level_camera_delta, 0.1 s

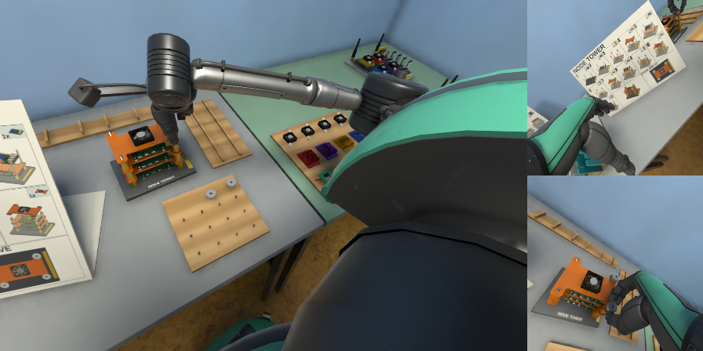R -153 361 385, 0 100 2, -38 -2 92, 17, tips 15 30 124, 24 61 125, 7 62 125, -10 42 56, -22 41 51. L -494 271 -116, 0 100 0, 29 0 -96, 96, tips 15 12 123, 21 -106 124, 4 -106 125, -13 -107 122, -28 -104 102. Base. Head -46 46. Camera 484, 7 78 62, 100 -9 0

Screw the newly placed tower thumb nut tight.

R502497500500447500503t500500500i500503500m500503500r500500500l500500500 L501500500 B500500500
